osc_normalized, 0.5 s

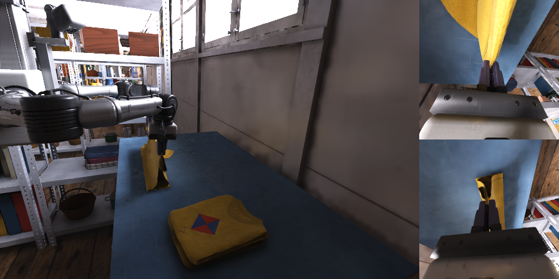R 500 -362 154, -9 0 -100, -100 0 9, 5. L 500 67 155, -10 0 -100, -100 0 10, 4. Base. Camera 399 -1081 437, 36 88 -31, 93 -37 3

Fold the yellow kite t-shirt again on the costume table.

[0.133, 0.001, -0.167, -0.002, 0.113, 0.009, 0.87, 0.131, -0.002, -0.169, 0.003, 0.116, -0.001, 1.00, 0.000, 0.000, 0.000]
